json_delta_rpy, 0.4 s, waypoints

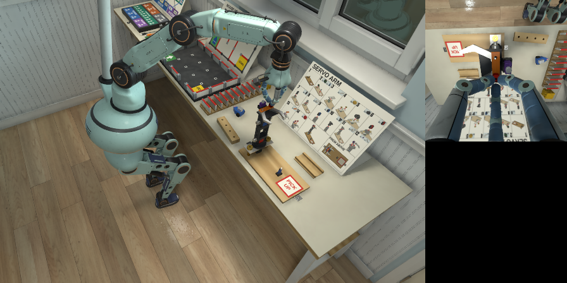R 381 -464 1040, 0 1 -100, 45 89 1, 7, tips 0 -11 146, 10 6 147, -10 5 147. Base. Camera -188 -1098 1734, 30 59 -75, 90 -44 2

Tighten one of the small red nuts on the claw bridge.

{"arm": {"position": {"x": 0.0, "y": 0.0, "z": -7.1}, "rotation": {"roll": 0.0, "pitch": 0.0, "yaw": -31.2}, "index": {"index_x": -0.1, "index_y": -0.6, "index_z": 0.0}, "middle": {"middle_x": 0.3, "middle_y": -0.1, "middle_z": 0.2}}, "base": {"forward": -0.1, "left": -0.1, "turn_left": 0.0}}
